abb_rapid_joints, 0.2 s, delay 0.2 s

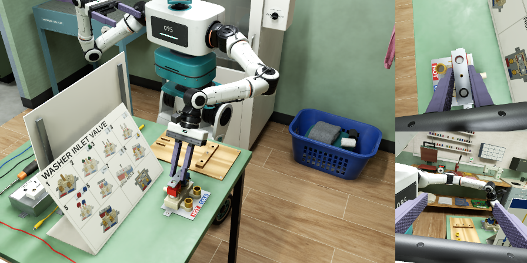R joints 45 34 5 128 -60 80 -12, 306 -82 429, -2 99 -12, 100 3 3, 128. L joints 74 62 -70 87 -115 71 36, 612 429 103, 48 9 -87, 18 -98 0, 28. Torso joints 377. Base. Camera 1347 1070 992, -64 -49 -59, -61 79 0
T_ROB_R: MoveAbsJ [45.3,33.8,4.8,128.1,-59.6,80.1,-11.8], vmax, fine, tool0;
T_ROB_R: g_MoveTo 128.0;
T_ROB_L: MoveAbsJ [74.0,62.2,-70.3,87.3,-114.5,71.2,36.2], vmax, fine, tool0;
T_ROB_L: g_MoveTo 27.5;
Set_torso [377.3];
Set_base [0.0,0.0,0.0];

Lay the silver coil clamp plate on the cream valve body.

T_ROB_L: MoveAbsJ [72.9,62.3,-70.6,87.4,-115.1,69.9,36.6], vmax, fine, tool0;
T_ROB_L: g_MoveTo 19.6;
Set_base [-0.2,-0.1,0.0];
